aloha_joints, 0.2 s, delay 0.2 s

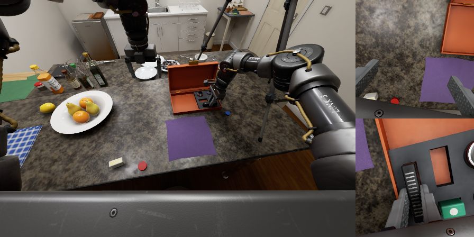R joints 93 16 -123 57 -56 29 -142, 653 -212 44, -4 20 -98, 99 16 0, 19. L joints 126 7 -130 78 -63 42 -22, 600 140 282, 0 0 -100, 0 -100 0, 110. Torso joints 926. Base. Head 0 54. Camera 124 0 602, 59 0 -81, 0 -100 0
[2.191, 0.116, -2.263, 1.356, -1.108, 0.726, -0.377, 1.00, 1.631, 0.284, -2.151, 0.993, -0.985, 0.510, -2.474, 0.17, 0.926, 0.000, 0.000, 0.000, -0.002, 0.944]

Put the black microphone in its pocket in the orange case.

[2.191, 0.116, -2.263, 1.356, -1.108, 0.726, -0.377, 1.00, 1.622, 0.282, -2.152, 0.988, -0.979, 0.507, -2.474, 0.00, 0.926, 0.000, 0.000, 0.000, -0.001, 0.944]
